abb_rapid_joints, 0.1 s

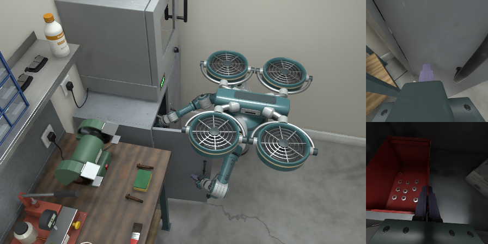R joints 61 -2 -74 35 -161 40 60, 583 -49 581, 75 4 -66, 3 -100 -3, 3. L joints 29 71 -108 105 -96 -33 143, 232 189 493, 61 -56 -56, -67 -74 1, 0. Torso joints 290. Camera 82 1182 2219, 13 -63 -77, -98 -21 0
T_ROB_R: MoveAbsJ [60.8,-1.8,-74.1,35.3,-160.8,39.6,59.6], vmax, fine, tool0;
T_ROB_R: g_MoveTo 2.8;
T_ROB_L: MoveAbsJ [28.9,70.8,-108.1,105.2,-95.8,-33.1,143.4], vmax, fine, tool0;
T_ROB_L: g_MoveTo 0.0;
Set_torso [289.9];

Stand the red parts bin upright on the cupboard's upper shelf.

T_ROB_R: MoveAbsJ [60.7,-2.6,-74.1,33.1,-161.3,37.5,60.0], vmax, fine, tool0;
T_ROB_R: g_MoveTo 0.3;
T_ROB_L: MoveAbsJ [29.0,70.7,-108.1,105.1,-95.9,-33.1,143.5], vmax, fine, tool0;
